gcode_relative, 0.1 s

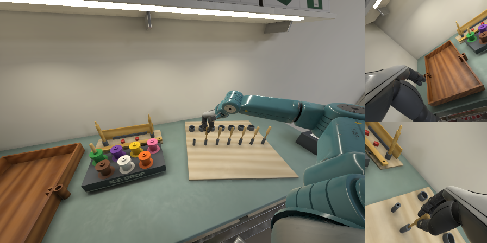R 496 -474 117, 0 0 -100, 97 -23 0, 5, tips 15 38 124, 24 57 126, 6 59 125. L 389 391 315, 0 0 -100, -100 0 0, 96, tips 15 12 123, 21 -106 124, 4 -106 125. Base. Head -38 33. Camera 172 -55 501, 66 -52 -54, -62 -79 0

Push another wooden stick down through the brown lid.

T1 G91 G1 X0.0 Y0.0 Z0.0 A0.0 B0.0 C0.0 S0.0
